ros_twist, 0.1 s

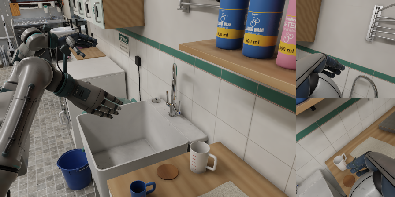R 422 -224 1276, 46 69 -56, 67 -68 -30, 93, tips 15 -10 122, 21 103 119, 4 105 123, -13 105 119, -28 101 98. L 444 156 1350, 74 -45 -50, -64 -71 -30, 93, tips 15 10 122, 21 -103 119, 4 -105 123, -13 -106 119, -28 -102 98. Camera 310 -896 1593, 32 84 -44, 93 -37 -3

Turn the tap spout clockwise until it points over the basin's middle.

right_twist: {linear: {x: 0.000, y: 0.000, z: 0.000}, angular: {x: 0.00, y: 0.00, z: 0.00}}
right_gripper: {position: 0.093}
right_thumb: {thumb_x: 0.000, thumb_y: 0.000, thumb_z: 0.000}
right_index: {index_x: 0.000, index_y: 0.000, index_z: 0.000}
right_middle: {middle_x: 0.000, middle_y: 0.000, middle_z: 0.000}
right_ring: {ring_x: 0.000, ring_y: 0.000, ring_z: 0.000}
right_little: {little_x: 0.000, little_y: 0.000, little_z: 0.000}
left_twist: {linear: {x: 0.154, y: -0.031, z: -0.100}, angular: {x: -0.16, y: 0.17, z: 0.18}}
left_gripper: {position: 0.093}
left_thumb: {thumb_x: 0.000, thumb_y: 0.000, thumb_z: 0.000}
left_index: {index_x: 0.000, index_y: 0.000, index_z: 0.000}
left_middle: {middle_x: 0.000, middle_y: 0.000, middle_z: 0.000}
left_ring: {ring_x: 0.000, ring_y: 0.000, ring_z: 0.000}
left_little: {little_x: 0.000, little_y: 0.000, little_z: 0.000}
